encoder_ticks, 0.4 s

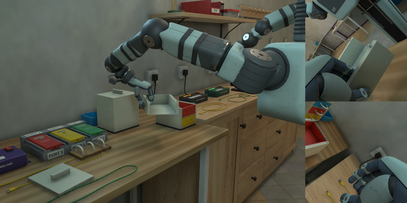R joints 157 31 28 122 22 1 -32, 509 -148 228, 15 5 -99, 91 39 15, 19, tips 13 23 104, 18 55 105, 3 55 105, -10 55 102. L joints 119 32 19 62 -9 -95 -129, 499 278 143, -9 -15 -98, 62 76 -17, 6, tips 13 -30 104, 18 -50 105, 3 -47 106, -10 -44 102. Torso joints 678. Base. Camera -392 850 399, 81 -55 -23, -56 -83 0
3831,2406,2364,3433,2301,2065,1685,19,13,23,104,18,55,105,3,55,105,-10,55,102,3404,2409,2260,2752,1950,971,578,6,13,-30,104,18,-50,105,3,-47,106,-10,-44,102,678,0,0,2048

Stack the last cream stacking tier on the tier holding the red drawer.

3831,2406,2364,3432,2301,2065,1685,19,13,23,104,18,56,105,3,54,105,-11,55,102,3400,2421,2432,2843,2065,1221,783,0,12,-39,101,17,-43,103,3,-43,104,-10,-42,102,678,0,0,2048
